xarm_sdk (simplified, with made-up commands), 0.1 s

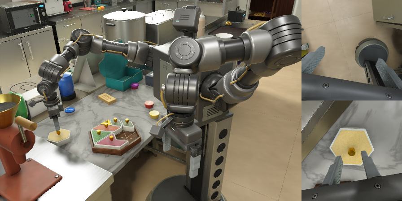R 621 -270 87, 0 0 -100, -10 -99 0, 40. L 420 440 313, 0 0 -100, 0 -100 0, 110. Base. Camera 752 869 789, -44 -76 -48, -86 51 -2
right.set_servo_cartesian([621.2, -269.7, 86.8, -179.8, -0.2, -5.9])
right.set_gripper_position(310)
left.set_servo_cartesian([420.0, 440.4, 313.0, -180.0, 0.0, 0.0])
left.set_gripper_position(850)
base.move(0.0, 0.0, 0.0)

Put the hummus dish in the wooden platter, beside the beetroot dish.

right.set_servo_cartesian([621.2, -269.5, 66.3, -179.8, -0.2, -6.0])
left.set_servo_cartesian([420.0, 440.6, 312.9, -180.0, 0.0, 0.0])
